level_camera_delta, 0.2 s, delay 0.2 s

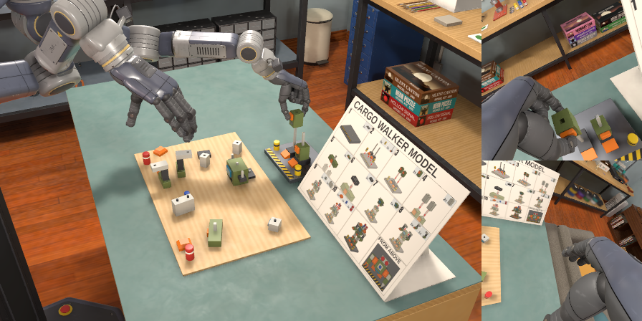R -150 503 809, 0 100 0, 97 0 -25, 96, tips 15 -12 123, 21 106 124, 4 106 125, -13 107 122, -28 104 102. L 151 759 1277, 10 97 -23, -92 0 -39, 20, tips 15 -23 124, 15 -69 125, 6 -45 62, -10 -42 56, -22 -42 51. Base. Camera 914, 0 59 81, 100 1 0

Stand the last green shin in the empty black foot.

R500500500 L500507500500500500485t501486497i502513497m500500500r500501501l500500500 B500500500
